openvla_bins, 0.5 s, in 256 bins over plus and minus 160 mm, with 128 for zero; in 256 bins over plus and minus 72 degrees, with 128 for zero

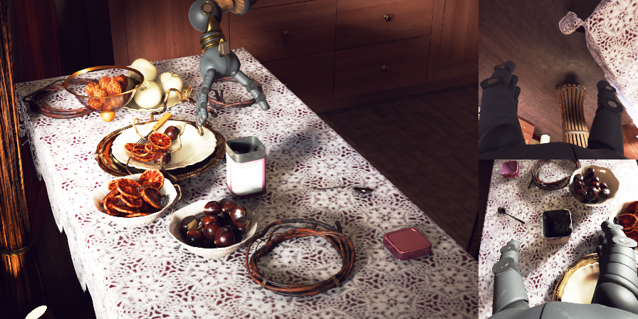R -14 -110 1765, 27 94 -21, -93 20 -31, 126, tips 0 -76 145, 23 74 146, 0 74 146, -23 74 146. L 676 133 1251, 2 87 48, -91 -18 37, 126, tips 0 76 145, 23 -74 147, 0 -74 147, -23 -74 147. Camera 931, -2 -87 -48

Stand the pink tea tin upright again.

done
